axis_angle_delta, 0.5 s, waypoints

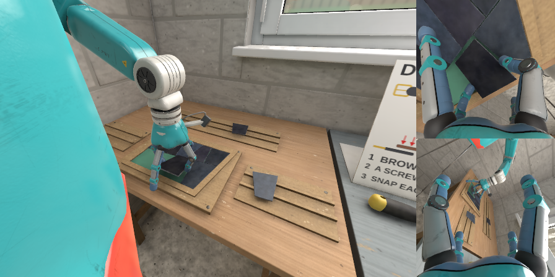R 335 -90 206, -35 93 -7, 89 36 27, 126, tips 0 -73 123, 72 0 123, 0 72 123, -72 0 123. L 233 361 32, -1 -1 -100, 51 -86 1, 59, tips 0 36 123, 88 0 115, 0 -36 123, -81 0 119. Base. Head 54 34. Camera 128 71 313, 49 67 -57, 81 -59 0

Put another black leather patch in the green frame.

right position: 0.0 0.0 0.0
left position: 0.0 0.1 -0.4; rotation: 0.58 -0.82 0.00 1.5; gripper: 4.5; thumb: 0.0 -0.6 -0.1; index: 0.1 0.0 -0.1; middle: 0.0 0.8 -0.1; ring: -0.1 0.0 0.0
base: 0.0 0.0 0.0
head: -0.3 0.0
